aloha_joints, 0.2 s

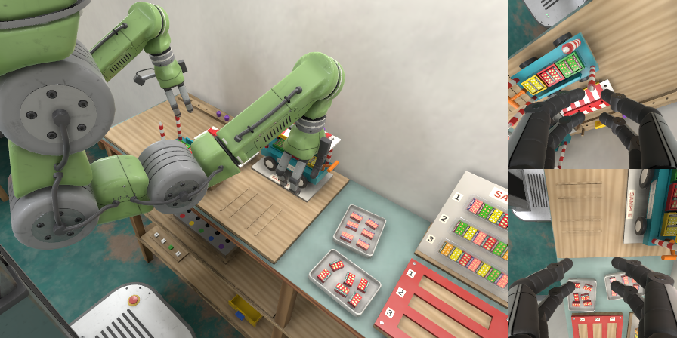R joints 18 -18 85 51 107 163 88, 465 -321 194, 0 0 -100, 100 2 0, 51, tips 18 -33 147, 18 34 147, -18 33 147, -18 -33 147. L joints -11 -32 86 64 57 -138 -53, 472 101 186, 17 -11 -98, 48 88 -2, 20, tips 18 18 147, 18 -18 146, -18 -18 147, -18 18 146. Torso joints 762. Base. Camera -24 -585 732, 56 46 -69, 66 -75 4
[-0.192, -0.556, 1.506, 1.125, 0.994, -2.403, -0.927, 0.16, 0.018, 0.018, 0.147, 0.018, -0.018, 0.146, -0.018, -0.018, 0.147, -0.018, 0.018, 0.146, 0.311, -0.321, 1.487, 0.891, 1.866, 2.843, 1.534, 0.40, 0.018, -0.033, 0.147, 0.018, 0.034, 0.147, -0.018, 0.033, 0.147, -0.018, -0.033, 0.147, 0.762, 0.000, 0.000, 0.000]

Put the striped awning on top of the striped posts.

[-0.193, -0.557, 1.502, 1.127, 0.990, -2.396, -0.932, 0.16, 0.018, 0.018, 0.147, 0.018, -0.018, 0.146, -0.018, -0.018, 0.147, -0.018, 0.017, 0.146, 0.312, -0.319, 1.482, 0.891, 1.879, 2.829, 1.547, 0.40, 0.018, -0.033, 0.147, 0.018, 0.034, 0.147, -0.018, 0.033, 0.147, -0.018, -0.033, 0.147, 0.765, 0.000, 0.000, 0.000]
